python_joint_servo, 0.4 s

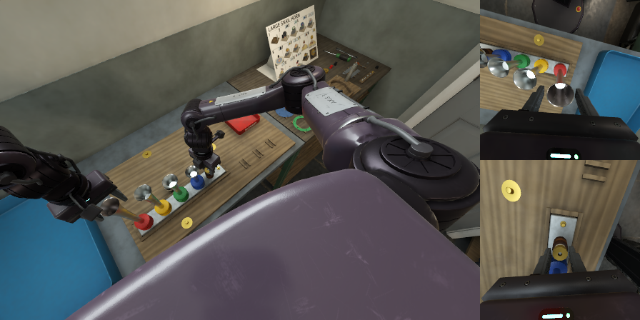R joints 70 30 -96 87 -72 -16 34, 461 -113 96, 0 3 -100, -93 -36 -1, 34. L joints 118 42 -127 119 -66 10 -1, 418 183 260, 0 0 -100, -28 96 0, 62. Torso joints 908. Camera 112 -37 752, 41 -28 -87, -55 -83 0
right.servo_j([1.218, 0.530, -1.667, 1.524, -1.251, -0.275, 0.586])
right.gripper.move(0.034)
left.servo_j([2.056, 0.731, -2.208, 2.069, -1.143, 0.168, -0.024])
left.gripper.move(0.062)
torso.move(0.908)

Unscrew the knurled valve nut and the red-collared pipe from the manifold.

right.servo_j([1.175, 0.531, -1.608, 1.512, -1.285, -0.309, 1.419])
right.gripper.move(0.000)
left.servo_j([2.052, 0.732, -2.208, 2.068, -1.143, 0.167, -0.716])
left.gripper.move(0.022)
